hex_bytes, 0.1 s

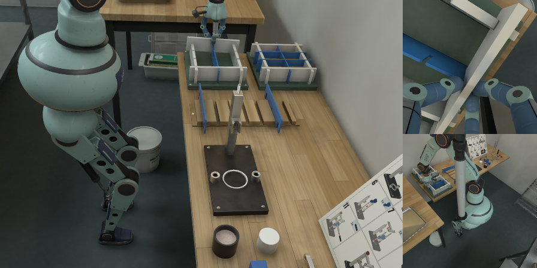R 93 686 1410, 0 100 -2, -7 2 100, 11, tips 0 -19 146, 9 7 144, -7 8 146. Base. Camera 1556, 4 64 77, 100 -7 0

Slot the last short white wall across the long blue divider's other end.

89B7F579D7ED8037F2C5D8008008008118098057F07FF7FE800800800
